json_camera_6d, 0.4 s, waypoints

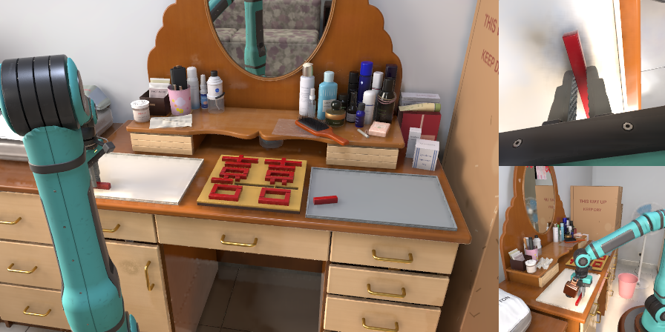R -473 48 1333, 2 88 48, -18 47 -86, 13. Camera 696, -2 -88 -48
{"arm": {"position": [-0.473, 0.048, 1.333], "rotation": [0.983, 0.074, -0.171, -0.185, 0.471, -0.862], "gripper": 0.013}}

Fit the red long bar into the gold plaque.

{"arm": {"position": [-0.471, 0.029, 1.322], "rotation": [0.983, 0.071, -0.172, -0.185, 0.468, -0.864], "gripper": 0.000}}
